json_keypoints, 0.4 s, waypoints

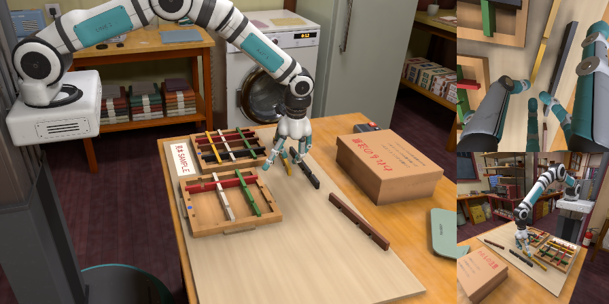R 717 -83 82, 0 6 -100, 70 -72 -4, 24, tips 0 -20 147, 111 -36 131, 11 16 146, -12 17 146, -111 -36 131. Base. Camera 277 -1018 710, 21 83 -51, 97 -25 -1
{"arm": {"points": [716.4, -89.4, 202.3, 701.3, -66.9, 83.3, 732.2, -98.6, 81.6], "thumb": [0.0, -20.1, 146.7], "index": [111.3, -36.1, 130.7], "middle": [11.5, 16.1, 146.4], "ring": [-12.2, 16.6, 146.3], "little": [-111.3, -36.4, 130.6]}, "base": [0.0, 0.0, 0.000]}

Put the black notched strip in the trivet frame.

{"arm": {"points": [764.7, -64.5, 201.3, 742.2, -52.4, 82.0, 786.3, -58.9, 81.3], "thumb": [0.0, -19.4, 146.1], "index": [113.0, -37.0, 128.8], "middle": [11.1, 15.8, 146.0], "ring": [-12.4, 16.8, 146.8], "little": [-113.6, -37.2, 128.2]}, "base": [-0.3, -0.1, 0.000]}
